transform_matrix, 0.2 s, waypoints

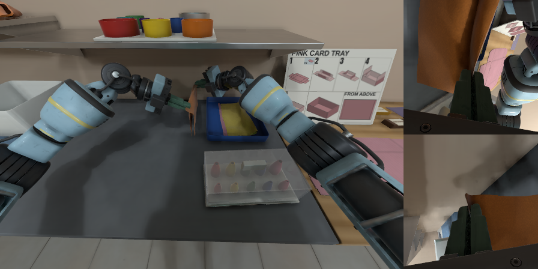R 805 34 135, 59 73 -34, 1 -43 -90, 3. L 616 68 139, 15 -86 -49, 2 -50 87, 3. Base. Head 2 44. Camera 216 2 393, 72 2 -70, 3 -100 0
right matrix: 0.805 0.008 0.593 0.805 -0.534 -0.426 0.731 0.034 0.258 -0.905 -0.339 0.135; gripper: 0.003
left matrix: 0.989 0.016 0.149 0.616 0.137 -0.497 -0.857 0.068 0.061 0.867 -0.494 0.139; gripper: 0.003
base: 0.000 0.000 0.000
head: 0.029 0.770

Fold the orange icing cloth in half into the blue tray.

right matrix: 0.800 0.003 0.599 0.813 -0.537 -0.441 0.719 0.017 0.267 -0.898 -0.351 0.132; gripper: 0.005
left matrix: 0.989 0.016 0.149 0.624 0.139 -0.468 -0.873 0.052 0.056 0.884 -0.465 0.134; gripper: 0.005
